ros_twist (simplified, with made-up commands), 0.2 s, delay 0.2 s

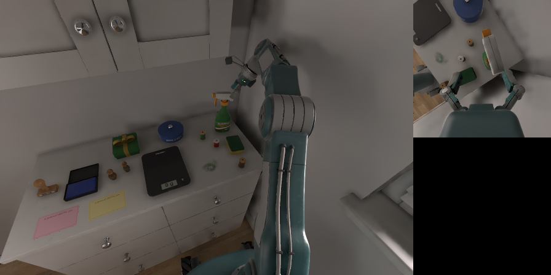R 655 -108 1100, 19 50 -84, 93 -37 0, 70. Base. Head -12 44. Camera 22 136 1486, 70 -15 -70, -21 -98 0

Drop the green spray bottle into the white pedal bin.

twist: {linear: {x: 0.026, y: 0.007, z: -0.002}, angular: {x: 0.00, y: 0.00, z: 0.00}}
gripper: {position: 0.070}
cmd_vel: {linear: {x: 0.000, y: 0.000}, angular: {z: 0.00}}
head: {pan: 0.00, tilt: 0.00}
